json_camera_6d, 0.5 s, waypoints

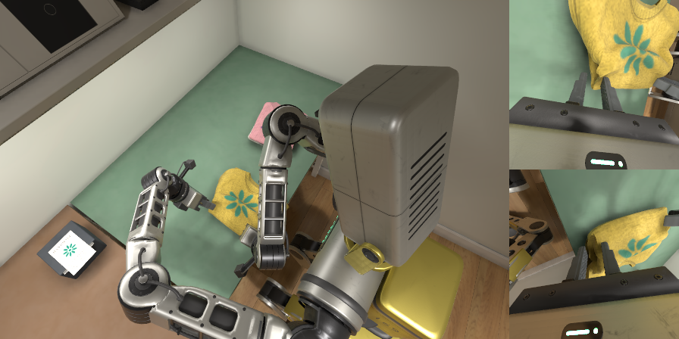R 4 197 783, -15 3 99, -85 -52 -11, 26. L -151 112 838, 51 39 77, 70 34 -63, 26. Base. Camera 1595, -2 -51 -86
{"right": {"position": [0.004, 0.197, 0.783], "rotation": [-0.513, 0.852, -0.101, -0.845, -0.522, -0.113], "gripper": 0.026}, "left": {"position": [-0.151, 0.112, 0.838], "rotation": [0.509, -0.855, 0.098, 0.697, 0.342, -0.631], "gripper": 0.026}, "base": [0.000, 0.000, 0.000]}

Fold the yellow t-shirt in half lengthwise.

{"right": {"position": [0.018, 0.196, 0.765], "rotation": [-0.510, 0.852, -0.117, -0.848, -0.521, -0.093], "gripper": 0.029}, "left": {"position": [-0.163, 0.096, 0.830], "rotation": [0.511, -0.852, 0.114, 0.712, 0.345, -0.612], "gripper": 0.029}, "base": [0.000, 0.000, 0.000]}
